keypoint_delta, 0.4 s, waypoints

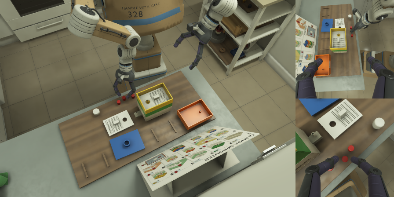R -129 933 547, -13 90 -42, -96 0 30, 28, tips 0 -23 146, 0 22 146. L 144 691 594, -48 85 -23, -42 0 91, 112, tips 0 65 146, 0 -64 147. Base. Camera 988, -1 87 49, 100 1 0

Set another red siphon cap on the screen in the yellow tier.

R501521500496500500504500498t500500500i500500500 L500500500502501495498501503t500500500i500499500 B500500500
